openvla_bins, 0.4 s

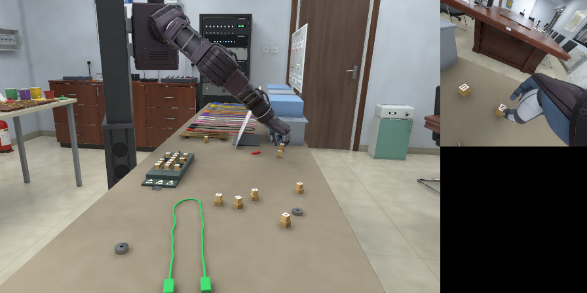R 221 -10 1120, 7 84 54, 95 10 -29, 12, tips 13 22 104, 13 57 106, 5 37 62, -8 34 56, -18 33 51. Base. Camera 359, 1 -96 -28

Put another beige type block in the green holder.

129 145 138 128 128 128 35 128 128 128 128 128 128 128 128 128 128 128 128 128 128 128 128 128 128
